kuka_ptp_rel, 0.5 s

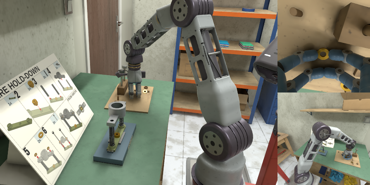R joints 45 25 103 -2 54 30, 692 -378 6, -3 -1 -100, 29 -96 0, 17, tips 18 -17 131, 18 16 130, -18 6 130, -18 -6 130. Torso joints 245. Base. Camera 491 690 533, 15 -90 -42, -98 -18 3

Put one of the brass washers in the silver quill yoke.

PTP_REL {A1 0.00, A2 -1.60, A3 -1.33, A4 0.07, A5 2.92, A6 -0.12}
GRIP(1.7)
